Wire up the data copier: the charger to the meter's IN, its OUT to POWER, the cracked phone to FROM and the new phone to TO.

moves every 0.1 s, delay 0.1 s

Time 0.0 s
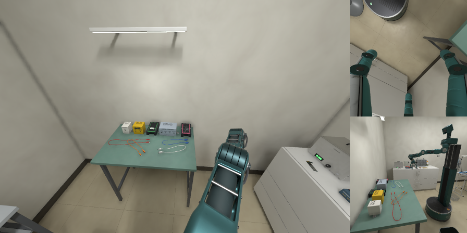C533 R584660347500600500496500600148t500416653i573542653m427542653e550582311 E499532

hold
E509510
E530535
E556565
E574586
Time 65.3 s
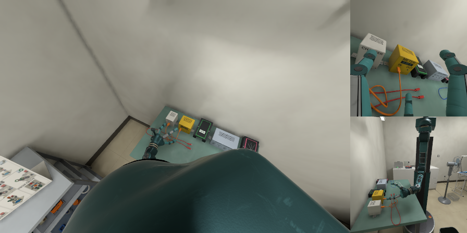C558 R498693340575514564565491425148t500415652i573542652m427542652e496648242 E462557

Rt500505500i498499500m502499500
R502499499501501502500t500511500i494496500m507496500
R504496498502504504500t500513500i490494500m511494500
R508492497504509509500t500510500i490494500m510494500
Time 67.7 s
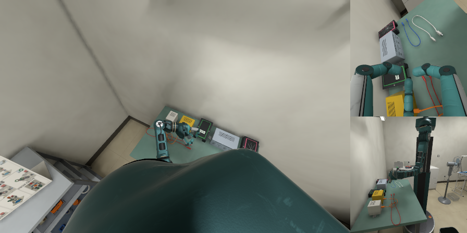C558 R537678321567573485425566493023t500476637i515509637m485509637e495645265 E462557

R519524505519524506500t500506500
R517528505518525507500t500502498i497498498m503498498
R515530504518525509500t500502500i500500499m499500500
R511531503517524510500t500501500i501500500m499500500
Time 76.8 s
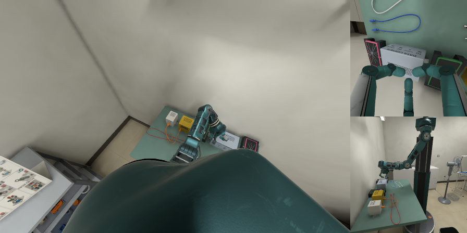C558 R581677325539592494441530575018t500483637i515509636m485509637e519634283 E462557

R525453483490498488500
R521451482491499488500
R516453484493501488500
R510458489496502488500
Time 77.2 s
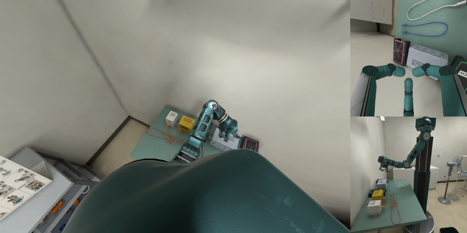C558 R591657318554582484446549568018t500483637i515509636m485509637e520633283 E462557

R502472500501501490500
R494490512507500493500
R488511521511499498500
R483529527513498504500
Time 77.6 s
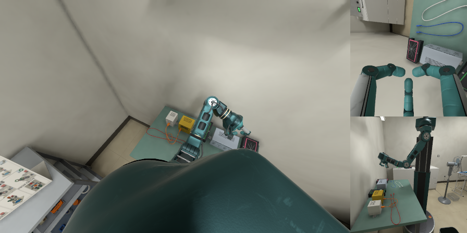C558 R592647320564576487453552571018t500483637i515509636m485509637e519633284 E462557

R481541529513498508500
R479545527512499510500
R476546522510501511500
R474547518510503512500
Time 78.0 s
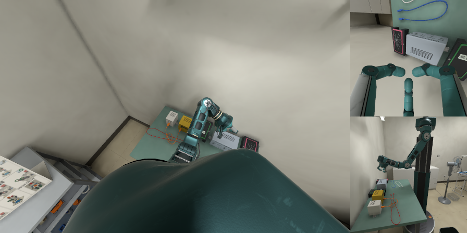C558 R583664331555583502447533578018t500483637i515509636m485509637e516634284 E462557

R472547514509504513500
R470546510507506514500
R467545505506508515500
R465544502505509515500
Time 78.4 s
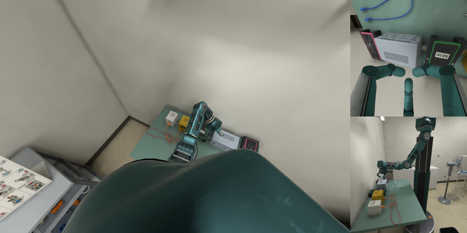C558 R571684337539592508449514585018t500483637i515509636m485509637e515633286 E462557

R464543497503510514500
R463541493502512514500
R462539489501514515500
R460536486499515515500
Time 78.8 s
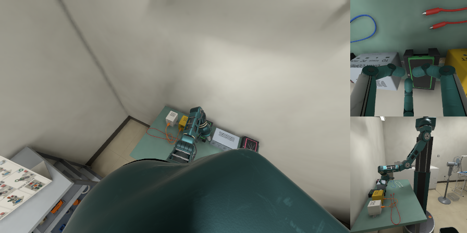C558 R555703335521597507462501592018t500483637i515509636m485509637e514633286 E462557

R462532484498515513500
R465527484497514511500
R472521486497512509500
R481513491498508507500
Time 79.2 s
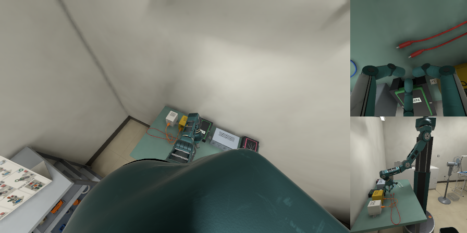C558 R539716328505600501482500598018t500483637i515509636m485509637e513633287 E462557

R491507495499504504500
R497503498
hold
R500499500500500500500
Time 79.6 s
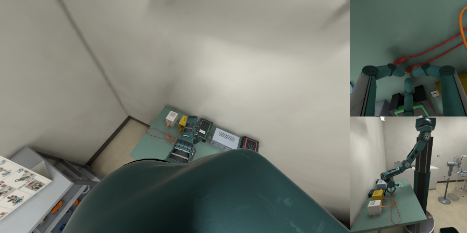C558 R535719326500600500488500599018t500483637i515509636m485509637e514632287 E462557

hold
R500500500
hold
hold
R502500498499497500500
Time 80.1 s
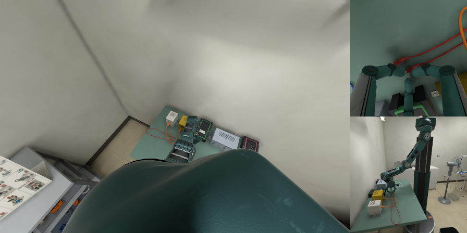C558 R535719326500600500488500599018t500483637i515509636m485509637e514632287 E462557

R504499495497494499500
R507498491493488497500
R509496487490482495500
R513494484487478494500
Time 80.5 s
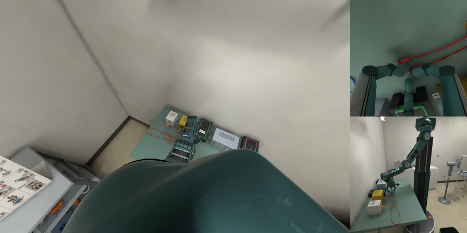C558 R537718323503600493476508597018t500483637i515509636m485509637e513632288 E462557

R516492482485476492500
R518488484485476490500
R519486486485477487500
R520483491488480483500
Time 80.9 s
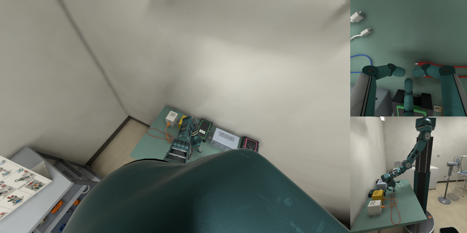C558 R545714316521595477447531579018t500483637i515509636m485509637e509634286 E462557

R519482496494483481500
R514486501503490482500
R508493504510497484500
R500503506516505491500
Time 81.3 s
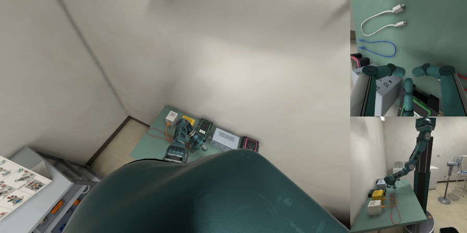C558 R552707315548585480443548567018t500483637i515509636m485509637e504639279 E462557

R492512506520510500500
R484518505519514508500
R479520505515516514500
R475520505511515518500
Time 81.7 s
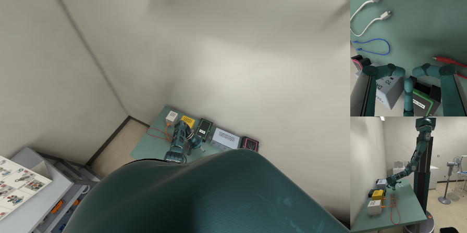C558 R548713318544590495455527585018t500483637i515509636m485509637e504640276 E462557

R473518505508513520500
R472515505505512520500
R473512505504511520500
R477511505503508518500
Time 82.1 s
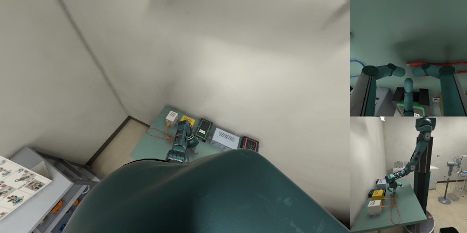C558 R536720320517598498468507594018t500483637i515509636m485509637e507639279 E462557

R482510504502505514500
R489509503501503508500
R495509501500502504500
R498507500
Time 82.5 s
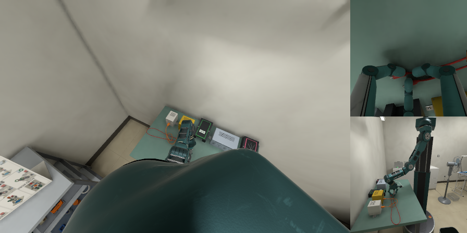C558 R529724322501600500474500597017t500483637i515509636m486508635e509637282 E462557

R498507499t500503500i498499500m500500502
R499507499t500505500i496498501m501499503
hold
R499507498t500505500i496498500m501500503
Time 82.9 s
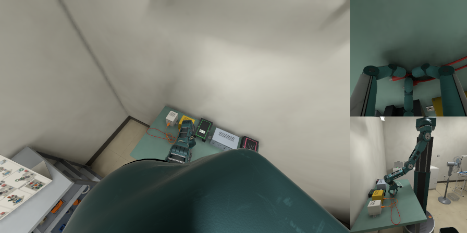C557 R529725323501600501475499597011t500486637i513508637m489506633e509636283 E462557

R499507497t500500499i495497499m496502503
R499507496i495497499
Ri495497500
R500506496i496497500
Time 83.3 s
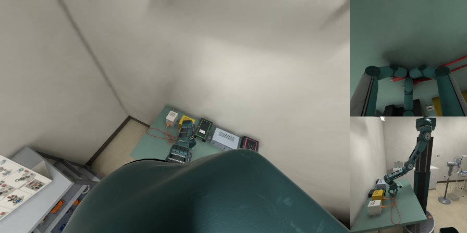C557 R530725323501600502475499597007t500486637i508505636m489506633e509637283 E462557

Ri496497500m496502504
Ri495497500
Ri495497500
Rt500502499i498499498m498501503
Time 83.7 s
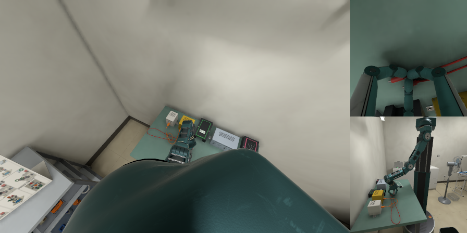C557 R530725323501600502475499597004t500486636i503502637m489506632e509637282 E462557

Rt500504498i497498496m500500502
Rt500505498i496498495m502499501
Rt500504498
R500506497
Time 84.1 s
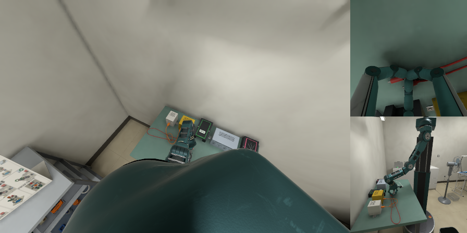C557 R530725322501600502475499597001t500489636i502501636m490506632e509637282 E462557

hold
hold
hold
hold
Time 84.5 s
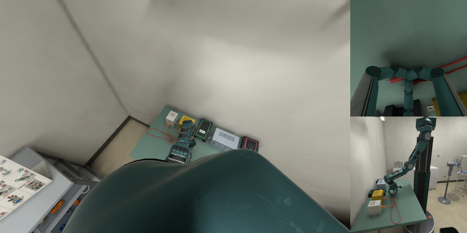C557 R530725323501600502475499597001t500489636i502501636m490506632e510637283 E462557

hold
hold
hold
hold
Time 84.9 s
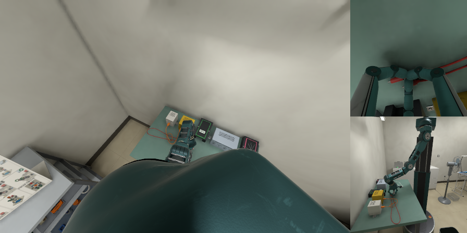C557 R530725323501600502475499597001t500489636i502501636m490506632e510637283 E462557

hold
hold
hold
hold
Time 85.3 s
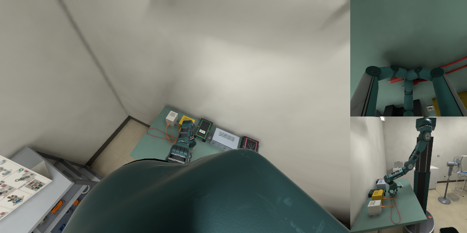C557 R530725323501600502475499597001t500489636i502501636m490506632e510637283 E462557

hold
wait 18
R500504496
R500501497
R501497498499500501500
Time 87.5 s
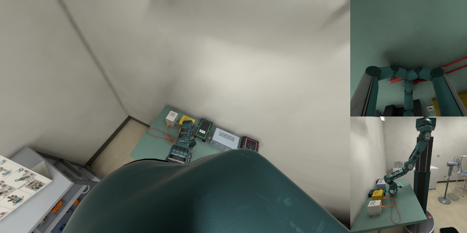C558 R530724322501600501474499597001t500489636i502501636m490506632e509637282 E462557

R502491500500499500500
R507485502503496500500
R512481502505491499500t500502499i498499498m500500501
R520479499507485499500t500501501i501501501m499500503
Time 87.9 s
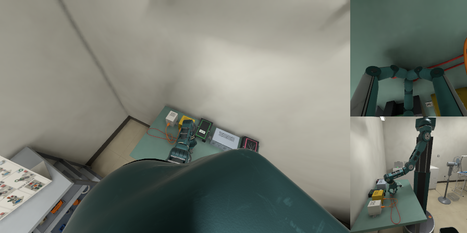C558 R531720322500600504471496596001t500489636i502501636m490506634e508640276 E462557

R524477496507480499500t500504501m502499503
R525476492505476499500m503498501
R524475488502473499500t500505500m504497500
R520476484498472499500t500506499m505497499
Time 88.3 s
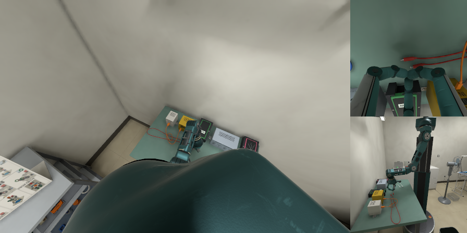C558 R541710321499599512443489582001t500490638i505503637m490506637e508644266 E462557

R517479482495472500500
R515483481493472501500t500502498i498499498m502499499
R515487481491472502500t500503496i496498496m504498497
R517493483490473502500
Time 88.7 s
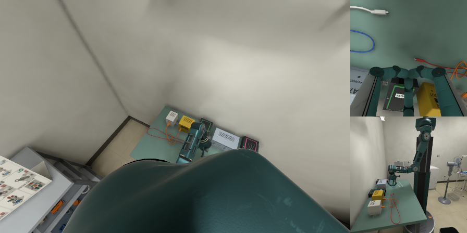C558 R549702313494600504416493553000t500491638i506503638m492505638e508645261 E462557

R521499486491473502500t500504497
R526506488493473501500
R531513491496474500500
R536521495501476498500t500503498
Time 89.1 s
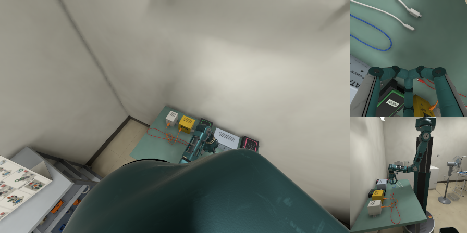C558 R558702307493599489402495517000t500492637i505503637m492504637e510645260 E462557

R538526498506479497500i497498497
R536528500510484496500m503498498
R531525501512489495500
R522518501510493495500
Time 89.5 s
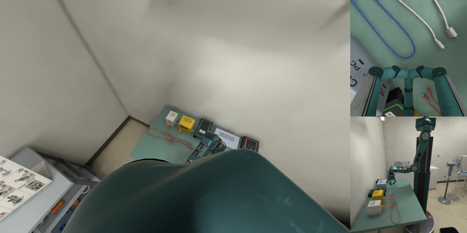C558 R574713307499600497401499490000t500491637i506503637m492504637e514645257 E462557

R512511501507497497500
R505506501505499498500t500502498
hold
Rm502499498
